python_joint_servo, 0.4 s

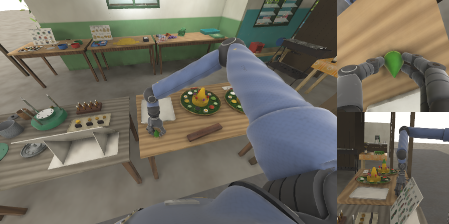R joints 95 23 -120 111 -62 -6 121, 634 -47 806, -1 0 -100, 57 82 0, 39, tips 0 -31 176, 15 30 178, -15 31 178. Torso joints 734. Base. Camera 132 -21 1553, 68 -16 -72, -23 -97 0
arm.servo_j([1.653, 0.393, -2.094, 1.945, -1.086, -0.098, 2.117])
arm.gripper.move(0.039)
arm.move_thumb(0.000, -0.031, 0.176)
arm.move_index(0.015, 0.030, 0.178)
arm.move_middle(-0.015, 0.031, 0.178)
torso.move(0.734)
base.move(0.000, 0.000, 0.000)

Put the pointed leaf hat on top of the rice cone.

arm.servo_j([1.740, 0.425, -2.062, 1.995, -1.127, -0.024, 2.138])
arm.gripper.move(0.024)
arm.move_thumb(0.000, -0.020, 0.173)
arm.move_index(0.015, 0.021, 0.176)
arm.move_middle(-0.015, 0.020, 0.175)
torso.move(0.731)
